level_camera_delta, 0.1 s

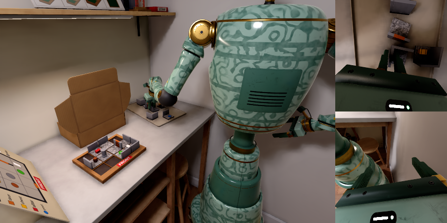R 589 533 857, -55 53 65, 62 -26 74, 110. L -119 554 1181, -21 93 31, 84 0 54, 16. Base. Camera 1411, 0 45 89, 100 1 0

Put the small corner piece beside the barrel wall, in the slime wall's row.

R500500500 L500500500500500500484 B500500500
